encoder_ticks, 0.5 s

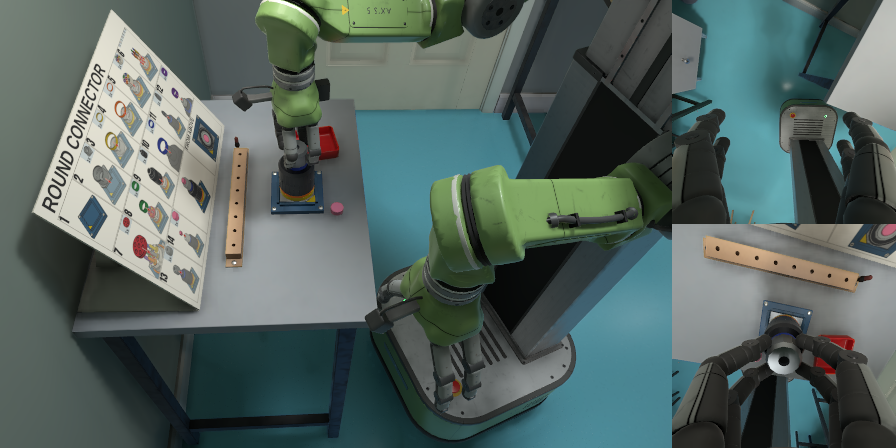R joints -1 -40 87 58 132 132 -130, 424 -190 115, 0 -1 -100, -12 -99 1, 26, tips 19 -21 147, 18 21 146, -18 20 146, -18 -20 146. L joints 1 -42 84 71 119 149 -152, 404 201 154, 0 0 -100, 0 -100 0, 126, tips 18 74 147, 18 -74 147, -18 -74 147, -18 74 147. Torso joints 739. Base. Camera 627 383 749, -26 -52 -81, -92 40 4
2031,1591,3036,2704,3546,3544,573,26,19,-21,147,18,21,146,-18,20,146,-18,-20,146,2055,1574,3003,2855,3400,3746,321,126,18,74,147,18,-74,147,-18,-74,147,-18,74,147,739,0,0,2048

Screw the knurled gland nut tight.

2034,1635,2943,2785,3513,3599,1037,5,19,-6,141,18,0,138,-18,-1,138,-18,1,138,2055,1575,3003,2854,3400,3746,321,126,18,74,147,18,-74,147,-18,-74,147,-18,74,147,739,0,0,2048
